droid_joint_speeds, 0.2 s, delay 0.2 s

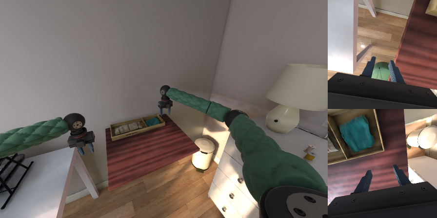R joints 70 50 -64 84 76 -98 31, 883 -424 153, 0 0 -100, -2 -100 0, 60. L joints 85 42 -92 107 84 -86 63, 753 147 121, 0 1 -100, -3 -100 -1, 38. Torso joints 664. Base. Camera 147 -43 651, 79 -39 -48, -45 -89 0

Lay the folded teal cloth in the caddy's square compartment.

done
